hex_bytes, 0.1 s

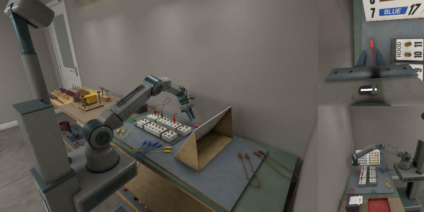R 227 549 1138, 42 87 -27, -65 7 -76, 27. Base. Camera 629, -1 36 93, 100 4 0

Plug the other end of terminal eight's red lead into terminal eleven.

7ED80982F7F685B7BAC12800800800
